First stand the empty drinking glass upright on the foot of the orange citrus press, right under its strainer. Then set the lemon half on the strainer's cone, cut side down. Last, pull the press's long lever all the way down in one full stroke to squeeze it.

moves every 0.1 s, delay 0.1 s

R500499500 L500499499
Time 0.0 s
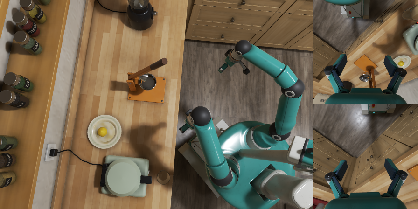C580 R601807360500600500423500437096e657754314 L542767276500600500423500436096e569746221

L498501494501497497500
L495505487503492492500
L491510477506486487500
L487514469508480483500
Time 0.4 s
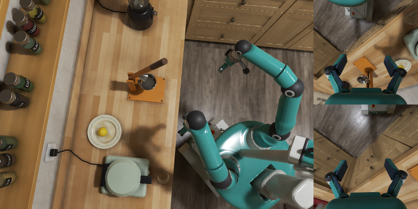C580 R601807360500600500423500437096e657755315 L540770271510599505431511429096e567746214

R501498498 L486516464509477480500
L486516462510475479500
L487517462510474479500
L488517462509474480500
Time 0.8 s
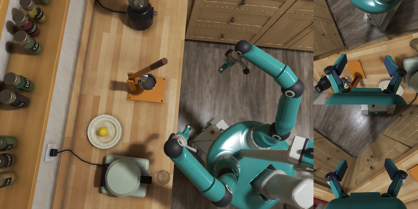C580 R601807359500600500423500437096e657754314 L534777255534590527468538413096e569746197

R500499500 L489518463509474480500
L489519464509473481500
L489519464508472482500
L490520464508472482500
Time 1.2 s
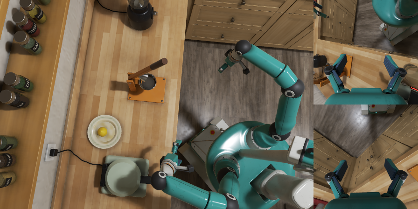C580 R601807360500600500423500437096e657754314 L529786240542573554517553417096e575745190

L491520464509472482500
L491521464509472483500
L492522465509473483500
L493522465510473484500
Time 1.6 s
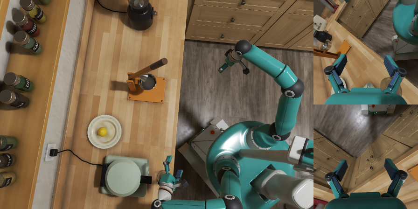C580 R601807360500600500423500437096e657754314 L525795225530553579561553441096e576745189

L493523466510472484500
L494524466510472484500
L495525466510472484500
L496527467511472483500
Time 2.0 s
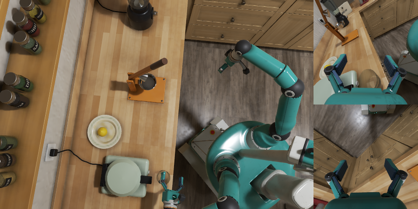C580 R601807360500600500423500437096e657754314 L523805210503534594589542482096e573746187

L497529469511472483500
L498530470511472484500
L499530472511474484500
L500531476511476484500
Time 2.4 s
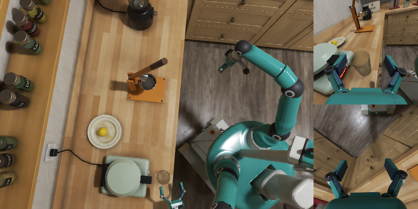C580 R601807360500600500423500437096e657754314 L522818197470521593595518526096e568751179

L500526482509480487500
L501518488506486491500
L501510493503492495500
L501505497501496497500
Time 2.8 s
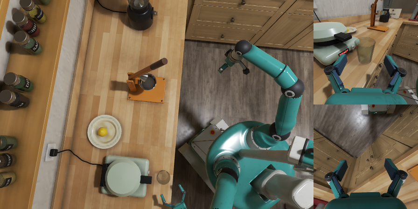C580 R601807360500600500423500437096e657754314 L522827191452517586588501548096e566754173

hold
L500499500
hold
hold
hold
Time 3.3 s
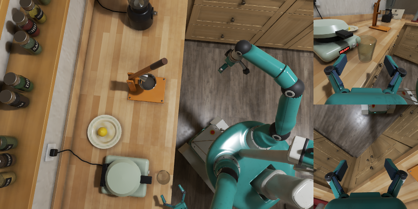C580 R601807360500600500423500437096e657754314 L522827191452517586587500549096e566754173

hold
hold
L500498499
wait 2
L500499501
L496502509
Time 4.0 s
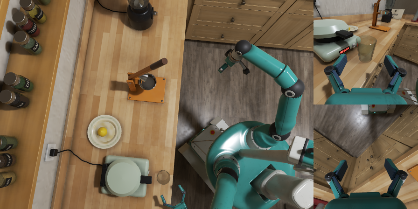C580 R601807359500600500423500437096e657754314 L522827191452517586587500549096e566754173

L491504518
L486506526
L484507529
L486507526
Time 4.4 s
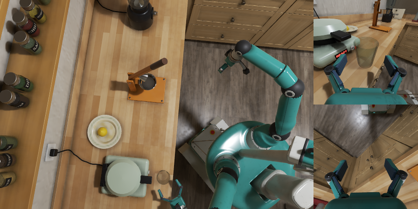C580 R601807360500600500423500437096e657754314 L516830201452517586587500549096e563754175

L489505521
L491503516
L493502512
L496501507
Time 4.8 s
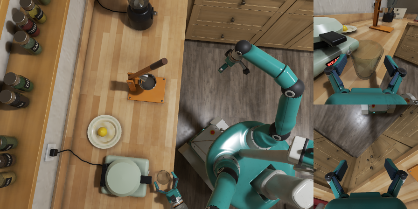C580 R601807360500600500423500437096e657754314 L512832209452517586587500549096e561755176

hold
hold
L500499499500500500462
hold
L500499500
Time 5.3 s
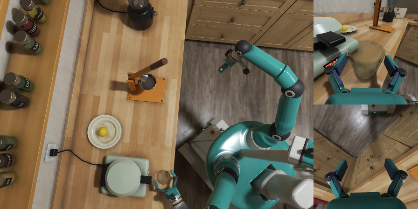C580 R601807360500600500423500437096e657754314 L511832209452517586587500549096e561755176

hold
hold
hold
hold
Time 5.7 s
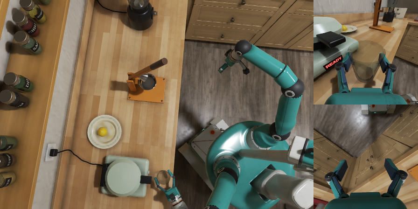C580 R601807360500600500423500437096e657754314 L512832209452517586587500549069e561755176

hold
hold
hold
L501488500
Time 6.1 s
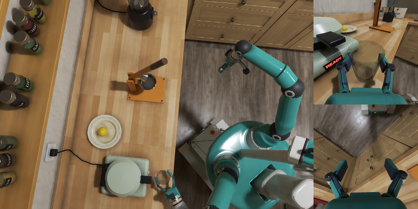C580 R601807360500600500423500437096e657754314 L512832209452517586587500549068e561755176

L502477503
L507475517500505500500
L509480532500510500500
L503487545501511500500
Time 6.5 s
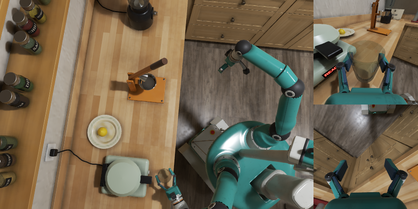C580 R601807360500600500423500437096e657754314 L514824216458518589590500543068e567750182

L497492552501510500500
L493495555500508501500
L490497554500507501500
L489498554500505500500
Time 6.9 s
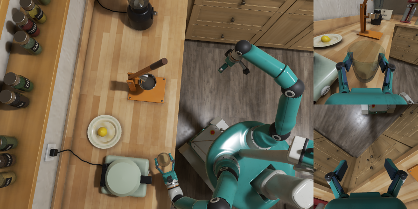C580 R601807360500600500423500437096e657754314 L511822239470517594595500531068e565750186

L488498554500504500500
L488498554500503500500
L489498554500503500500
L489498554500502500500
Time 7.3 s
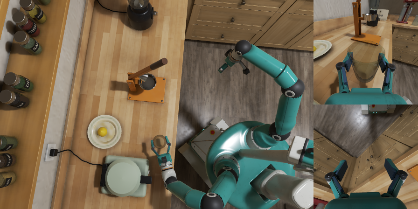C580 R601807360500600500423500437096e657754314 L506822263475517595597500525068e558752191

L489498554500501500500
L489499554500501500500
L489500554
L489501554
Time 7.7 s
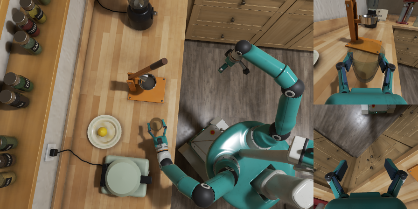C580 R601807360500600500423500437096e657754314 L501822286477518596597500523068e549756201

L490501554
L491502553
L492503550
L493504539500498500500
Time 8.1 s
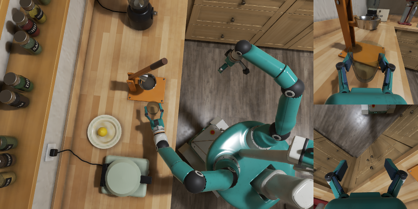C580 R601807360500600500423500437096e657754314 L497823309477518596597500523068e543761214

L495503527
L498501514
L499499506
hold
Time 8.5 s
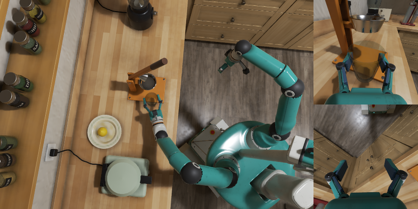C580 R601807360500600500423500437096e657754314 L496825316476518595597500525068e541764220

hold
hold
L497499511
L494499525
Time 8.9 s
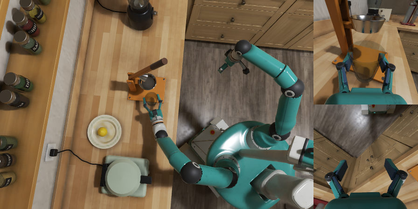C580 R601807359500600500423500437096e657754314 L495825318476518595597500525068e540764221

L492501535
L491501536
L492501531
L494501524
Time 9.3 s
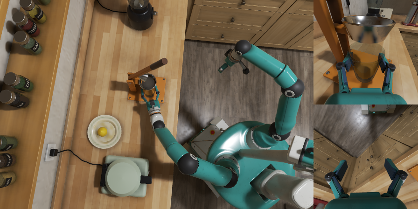C580 R601807360500600500423500437096e657754314 L491826333476518595597500525068e538770231

L497505514
L499508505
L499505500
hold
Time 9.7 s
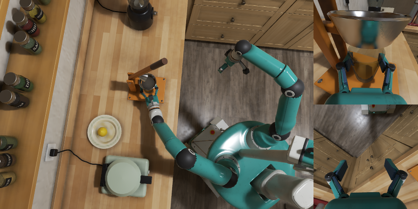C580 R601807360500600500423500437096e657754314 L490829337476518595597500525068e537774235

L501499499
L501499499500500500500
hold
L501499499500500500524
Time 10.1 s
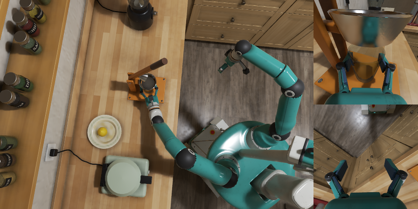C580 R601807360500600500423500437096e657754314 L490829337476517595597500525068e537774235

hold
hold
hold
hold
